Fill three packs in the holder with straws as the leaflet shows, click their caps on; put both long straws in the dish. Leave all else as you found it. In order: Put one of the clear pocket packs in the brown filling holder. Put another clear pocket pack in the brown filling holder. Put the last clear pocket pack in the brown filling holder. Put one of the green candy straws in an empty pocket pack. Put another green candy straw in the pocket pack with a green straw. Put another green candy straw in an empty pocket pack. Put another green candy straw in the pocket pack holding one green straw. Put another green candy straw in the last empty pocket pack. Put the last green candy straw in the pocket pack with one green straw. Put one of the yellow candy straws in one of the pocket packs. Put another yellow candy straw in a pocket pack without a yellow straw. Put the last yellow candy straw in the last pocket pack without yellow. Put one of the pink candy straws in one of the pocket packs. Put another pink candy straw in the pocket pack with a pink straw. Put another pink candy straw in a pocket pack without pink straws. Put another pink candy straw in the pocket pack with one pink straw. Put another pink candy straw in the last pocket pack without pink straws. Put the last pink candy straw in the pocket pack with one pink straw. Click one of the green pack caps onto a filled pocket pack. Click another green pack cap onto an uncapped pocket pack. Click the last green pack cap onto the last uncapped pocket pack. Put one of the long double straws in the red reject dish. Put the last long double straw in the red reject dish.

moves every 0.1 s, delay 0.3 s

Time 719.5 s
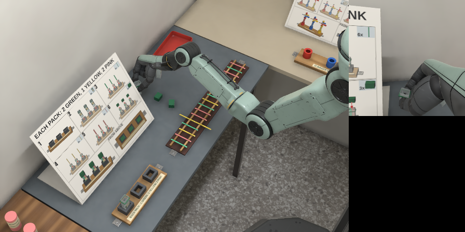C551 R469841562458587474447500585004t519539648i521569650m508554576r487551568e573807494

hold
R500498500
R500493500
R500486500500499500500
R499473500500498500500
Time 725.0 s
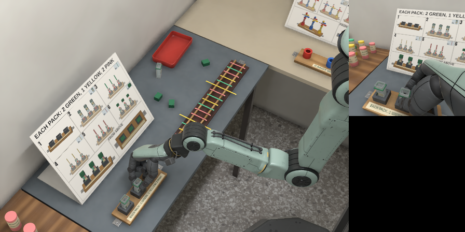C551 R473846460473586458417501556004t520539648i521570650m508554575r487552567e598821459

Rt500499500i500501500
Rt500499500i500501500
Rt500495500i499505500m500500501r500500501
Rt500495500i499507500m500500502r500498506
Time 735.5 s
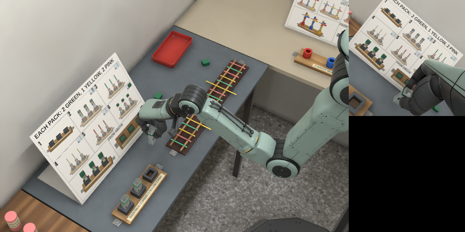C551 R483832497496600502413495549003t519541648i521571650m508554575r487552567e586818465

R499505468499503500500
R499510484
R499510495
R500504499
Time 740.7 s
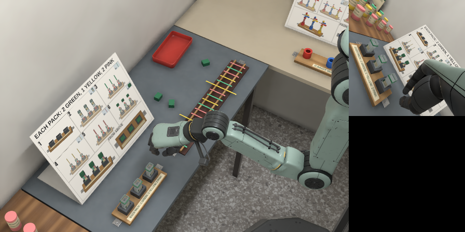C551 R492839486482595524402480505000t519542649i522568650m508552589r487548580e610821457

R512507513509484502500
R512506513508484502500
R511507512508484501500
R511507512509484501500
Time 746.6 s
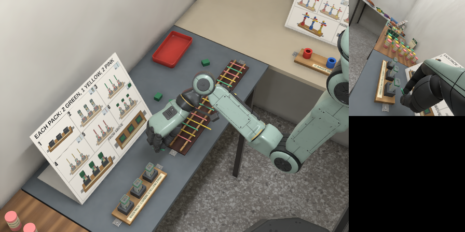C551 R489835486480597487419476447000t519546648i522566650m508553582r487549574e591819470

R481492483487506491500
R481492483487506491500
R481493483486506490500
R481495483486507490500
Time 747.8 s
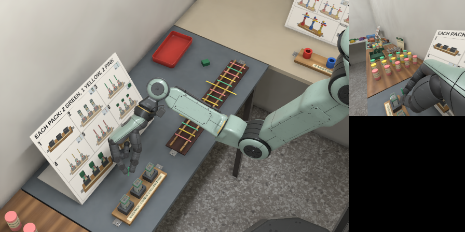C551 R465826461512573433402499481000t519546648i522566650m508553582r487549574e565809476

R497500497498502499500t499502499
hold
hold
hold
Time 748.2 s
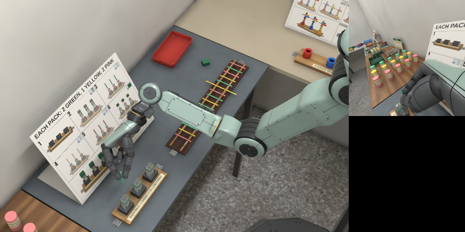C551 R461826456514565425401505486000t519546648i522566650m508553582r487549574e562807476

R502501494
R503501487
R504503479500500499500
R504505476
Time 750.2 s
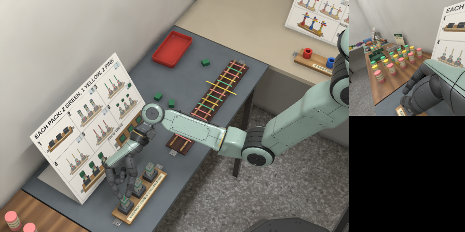C551 R463837446514565425401505486000t518543648i522568650m508553583r487549574e567810471

Rt501499500i500501500m500500503r500500502
R500499501
R501493502501499500500t501499501m500500502r500500501
R503488504502499501500t500500501m500500502
R509488512506497504500
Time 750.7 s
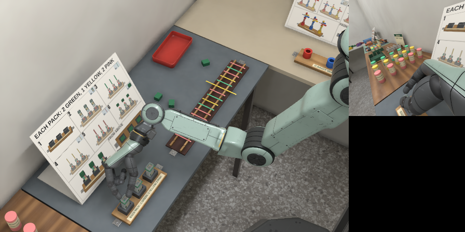C551 R463837446514565425401505486001t519542648i521571650m508553587r487548579e567810471

R516490520510495507500t500504499i500496499m500500498r500500498
R520490525512494509500t500502500i500498501m499500500r500500501
R521491528513493510500t500504499i500499500m500500499r500500499
R522492528514492510500t500499500i500501500m500500501r500500501
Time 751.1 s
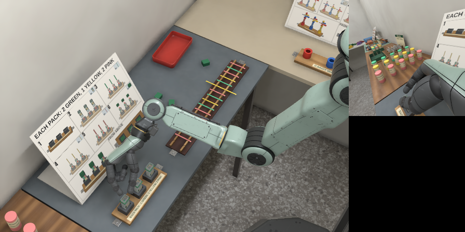C551 R465834449513569429401503484002t519541649i521572650m508553590r487548580e567811471

R522493528514492509500t500499500i500500499
R522496528514492509500i500500501m500500501
R522498529514492510500
R523500530514493510500
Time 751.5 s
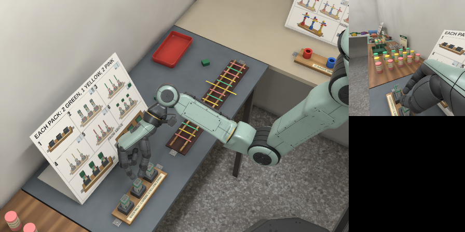C551 R474830461508583445404492475000t519544648i522569650m508553589r487548579e573813473

R523502529514493509500
R522504529514493510500i500500499
R523506529514492510500
R523506528515492509500
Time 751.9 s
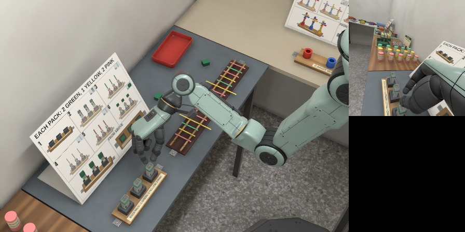C551 R483830475499593464409484462000t519543648i521570651m508553589r487548580e580815473

R523506528515493509500
R523508528514493510500
R522509528514493510500
R522511527514493509500
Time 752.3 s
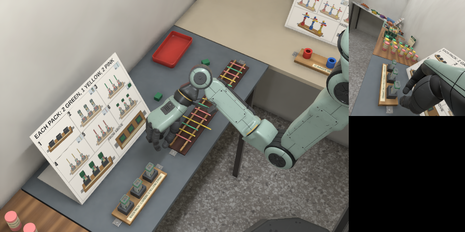C551 R493832489487598484416480449000t519543648i522569650m508553590r487548580e588817473

R522514527514493509500
R521516527514493510500
R521517526514494510500
R521518526515494509500
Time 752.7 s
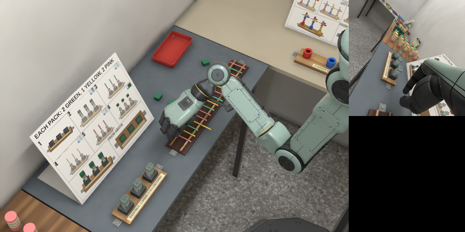C551 R504836503470595505427481435000t519543648i522569650m508553590r487548580e598820469

R521518526515493509500
R519518525514494509500
R517516522512495508500
R512513515508496505500
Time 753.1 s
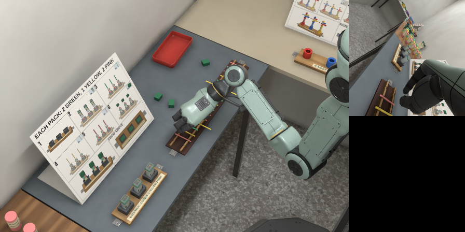C551 R511843514456588519435484425000t519543648i522569650m508553590r487548580e604821465

R506511508505498502500
R502507503
hold
R500500499500500500500
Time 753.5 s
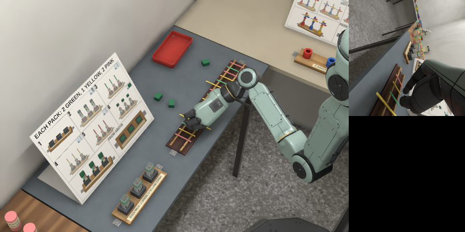C551 R518849524444577529444490418000t519543648i522569650m508553590r487548580e607821463

hold
hold
R500505500
R501510500
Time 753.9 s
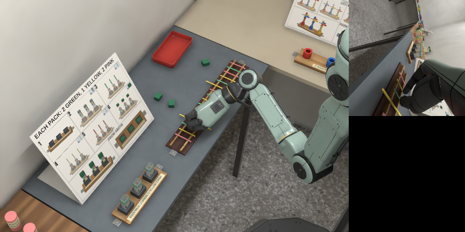C551 R519851525443576530444491418000t519543648i522569650m508553590r487548580e608821462

R501511500
R500510500t500501500
R500506500
R500503500t500503499i500498499m500500498r500500498
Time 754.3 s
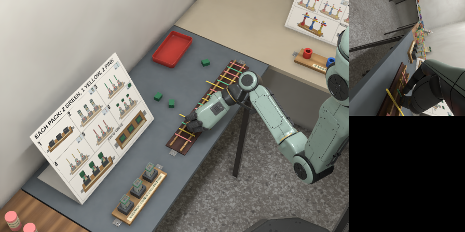C551 R519854525443577530444491417000t519543648i522569650m508553590r487548580e608821462

Rt500502500i500498500m500499500r499500500
R499501499t501502500i500499500m500499500r499500500
Rt501502500i500499500m500500498r500501498
Rt501503499i500498499m500500496r501500497
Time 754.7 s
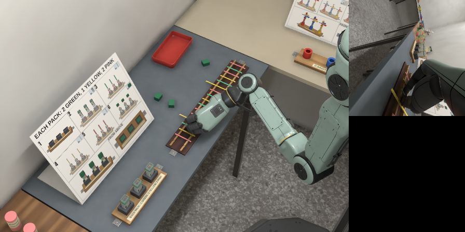C551 R519856525443576530444491418000t518544648i522568649m508553589r487548579e608821462

R500500500r501500496
Ri500499500m500500497r500500497
Rm500500497
Rr500501498
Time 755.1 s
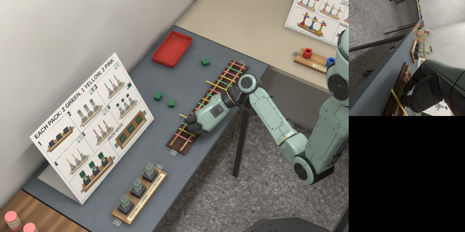C551 R519856525443577530444491418000t518546648i522567649m508552586r487549577e608821461

Rt501501500
hold
hold
R500494501498500501500
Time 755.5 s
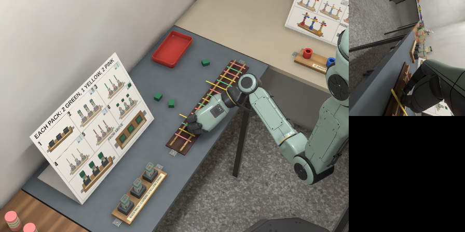C551 R519856525443577530444491418000t519546648i522567650m508552583r487549573e608821461

R501487501496500503500t501502500
R501485501496500503500
R501486501496500503500i500498500
R500491501
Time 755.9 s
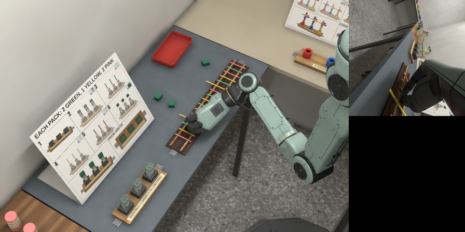C551 R519854525442576529444489418000t519546648i522567650m508552583r487550573e608821462

Ri500497499
Rt500503499
hold
R500500499
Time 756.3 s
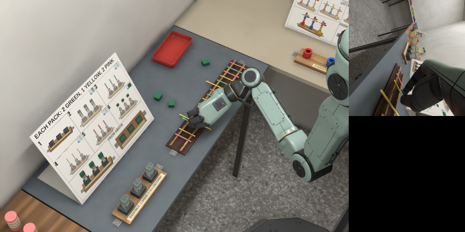C551 R519849525440576525445483418000t519546648i522567650m508552583r487550573e607821463

R497499497498501499500
R494497493496502497500
R488493488493503494500
R483490483490504492500
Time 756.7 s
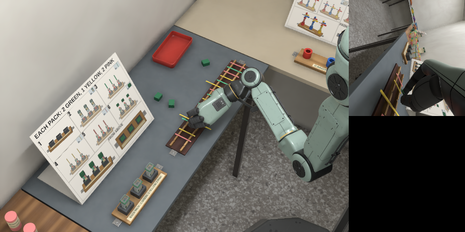C551 R518849525440576525444483419000t519547648i522566650m508552583r487550573e607821463

R480489479488505491500
R478489476487506490500
R478488476487506490500
R478488477487506490500
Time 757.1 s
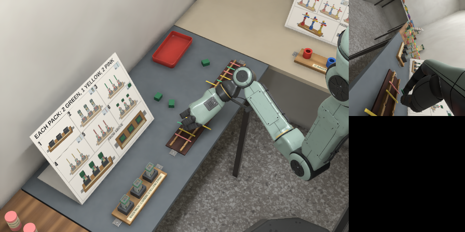C551 R513846518449584518438479424000t519547648i522566650m508552583r487550573e606821465

R478489477486506490500
R477489476486505490500
R477490476486505490500
R477491476486506490500
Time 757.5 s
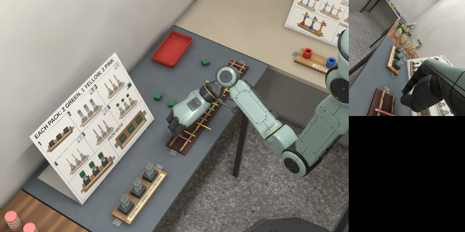C551 R504842507465594505428476435000t519547648i522566650m508552583r487550573e600820468

R478491477487506491500
R478490477487506491500
R478491477486506490500
R478492477486506490500
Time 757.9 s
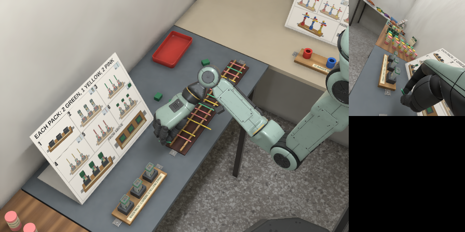C551 R494838496480597487419477447000t519547648i522566650m508552583r487550573e592818473

R478491477487506490500
R478491477487506490500
R478493477486506490500
R478493477486507491500
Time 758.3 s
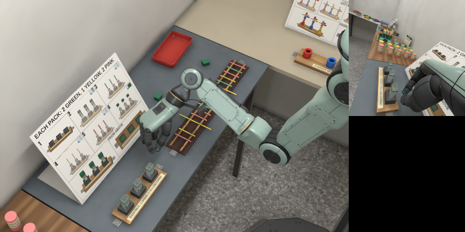C551 R485834485494595468411481459000t519547648i522566650m508552583r487550573e583816475

R477493477487507491500
R478494476487506490500
R478494476487506490500
R478494477487506491500
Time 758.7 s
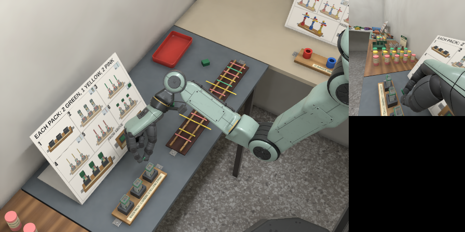C551 R476830473504586450405488471000t519547648i522566650m508552583r487550573e574812477

R480495478488506491500
R483496481489506492500
R488497486492504495500
R493498491495502497500
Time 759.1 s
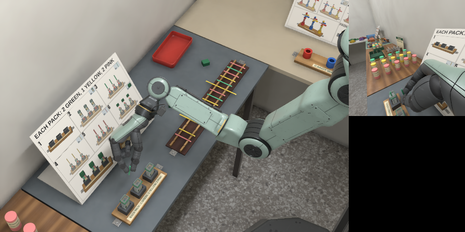C551 R465827461513571431402500482000t518547648i522566650m508552583r487550573e564808477

R497499496
R499499499500501500500
hold
R500500500
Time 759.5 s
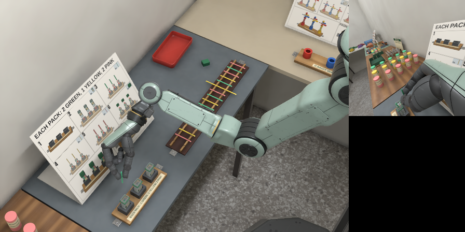C551 R461826456515564425401505485000t518547648i522566650m508552583r487550573e562807476

R500501499
R501501494
R502502488
R504504481499500499500
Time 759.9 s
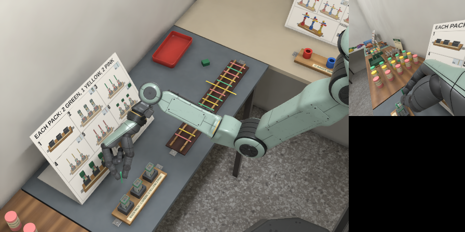C551 R461826456514565425401505486000t518547648i522566650m508552583r487550573e562807476

R505507477
R503511484
R502515493
R501516498
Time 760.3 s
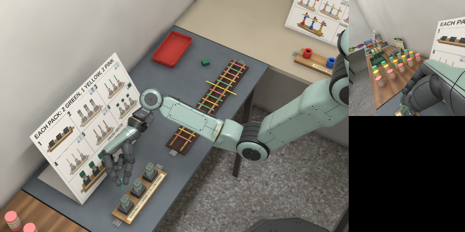C551 R463827450515564424401506486000t518547648i522566650m508552583r487550573e563808474

R500515500
R500514500
R500511500t500502500
R500507500t500501500i500499500
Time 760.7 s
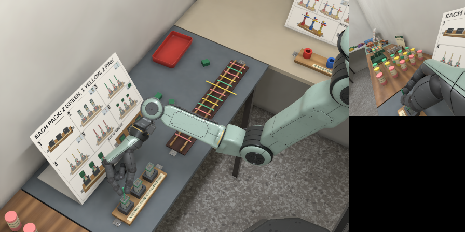C551 R463833446515564424401506486000t518547648i522566650m508552583r487550573e566810471

Rt500500499i500501500
Rt500499500
Rt500499500i500501500
R500500500t500499500i500502500
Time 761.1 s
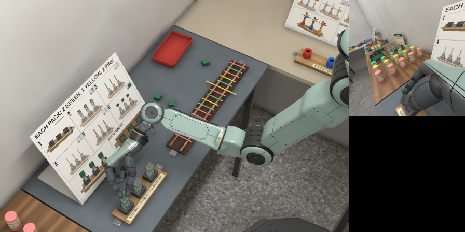C551 R463838446515564424401506486000t518546649i522567650m508552583r487550573e566810471

Rt500498500i499503500
Rt500497500m500500501r500500501
Rt501497500m500500503r500499504
Ri500502500r500499505
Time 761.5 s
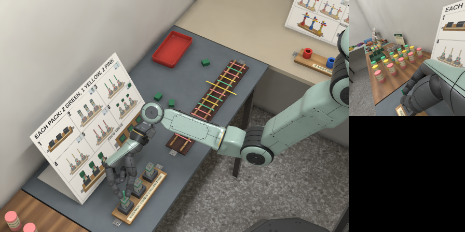C551 R463838446514564424401506486000t518545648i522568650m508552583r487550573e566810471

Rt501498500m500500503r500499504
Rm500500503r500500503
Ri500501501
R500499500m500500502
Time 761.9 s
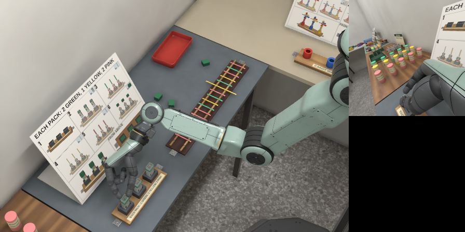C551 R463838446514564424401506486001t519542648i521571650m508552586r487549577e566810471

R501493502
R504488505502499501500t500501501i500498500
R511488515506497504500t500501500i500497499
R520490526510495507500t501504499i501495498m500500498r500500498
R525491534513494509500t500501500i500499500m500500501r500499500
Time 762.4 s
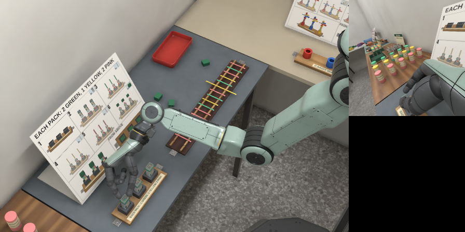C551 R463836447515564424401506486002t519541648i522572651m508552589r487549579e566810471

R527491537513493510500t500503500i500498500m500500499r500500499
R528492537514492510500t500502500i500498500m500500497r500500497
R528493536514492510500t500499500i500501500m500501501r500500501
R528496536514492510500
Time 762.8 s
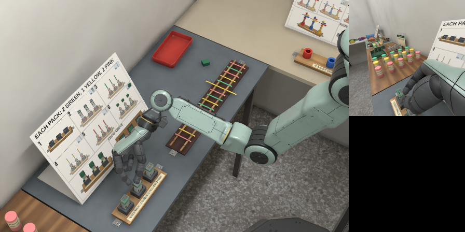C551 R471832457512575435402498480000t520543648i522568649m508552588r487548578e571812473

R528498537514493509500
R529500538514493509500
R529502538514492510500
R529504538515492510500
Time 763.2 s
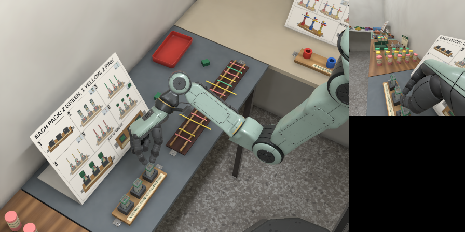C551 R483830474504588453406488469000t519543648i522569650m508553589r487548579e578814475

R529506537515493509500t500501500
R528506537514493509500
R528507537514493509500
R529508537515493510500
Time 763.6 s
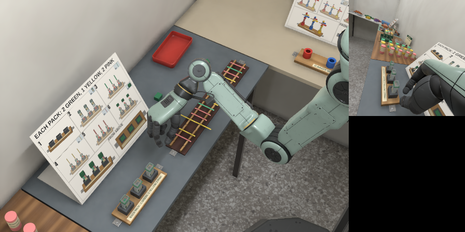C551 R495830492493596474412481456000t519542648i522569650m508553590r487548580e585816477

R529509537515492510500
R529511537515492509500
R528514537515493509500
R528516536514493510500
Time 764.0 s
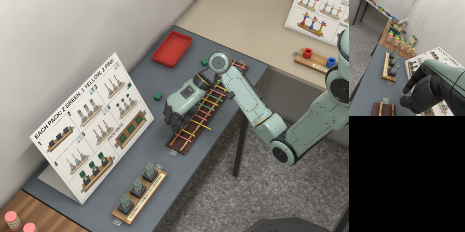C551 R507833509479598493420479443000t519543648i522569650m508553590r487548580e593818476

R528517536514493510500
R527519535515494509500
R527520535515494509500
R525518533514494509500
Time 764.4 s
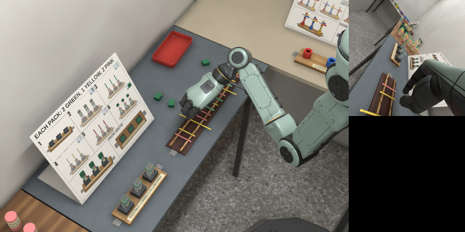C551 R519839526464593511431481430000t519543648i522569650m508553590r487548580e599819476

R523517530512495508500
R516514520509496505500
R508511511505498502500
R503506504
